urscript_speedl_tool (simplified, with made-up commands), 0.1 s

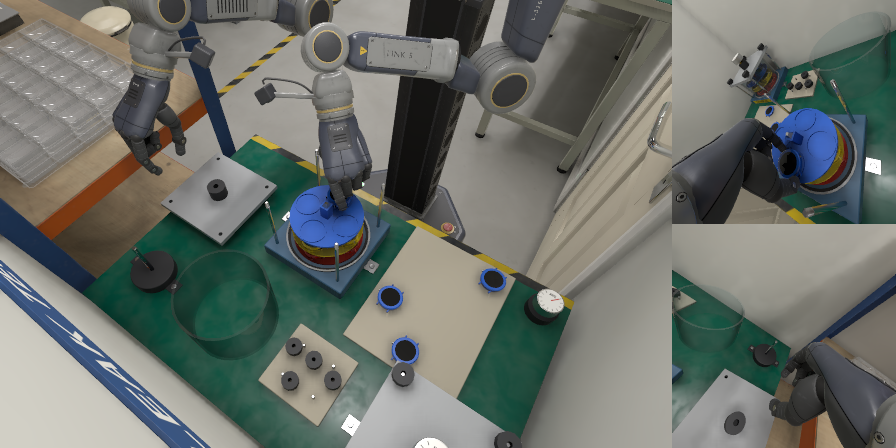R -296 517 471, 7 100 -5, -57 0 -82, 22, tips 15 21 124, 15 72 126, 6 43 74, -10 41 66, -22 39 59. L -3 576 440, 7 100 1, -18 0 98, 26, tips 15 -19 125, 15 -74 125, 6 -44 64, -10 -43 57, -22 -42 51. Base. Camera 691, -1 84 54, 100 2 0

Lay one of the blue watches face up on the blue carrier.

right: speedl(in_tool([0.000, 0.000, 0.000, 0.00, 0.00, 0.00]), a=5)
right: rq_move(196)
right: set_thumb([0.000, 0.000, 0.000])
right: set_index([0.000, 0.000, 0.000])
right: set_middle([0.000, 0.000, 0.000])
right: set_ring([0.000, 0.000, 0.000])
right: set_little([0.000, 0.000, 0.000])
left: speedl(in_tool([0.000, 0.000, 0.000, 0.00, 0.00, 0.00]), a=5)
left: rq_move(187)
left: set_thumb([0.004, 0.030, 0.000])
left: set_index([-0.001, -0.031, 0.000])
left: set_middle([0.000, 0.000, 0.000])
left: set_ring([0.000, 0.000, 0.000])
left: set_little([0.000, 0.000, 0.000])
set_base([0.000, 0.000, 0.00])
